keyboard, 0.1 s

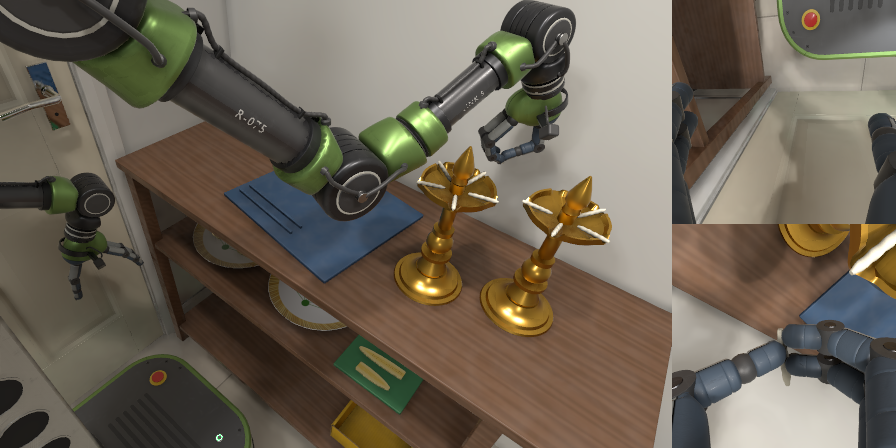R 329 407 656, -17 98 9, -98 -16 -10, 0, tips 0 -7 129, 12 7 131, -12 8 131. L -494 811 674, 13 98 12, -73 17 -66, 126, tips 0 75 145, 12 -74 147, -12 -74 147. Base. Camera 1466, 5 67 74, 100 -7 0

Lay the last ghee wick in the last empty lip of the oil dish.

R> d13 r9 s22 i1 e2
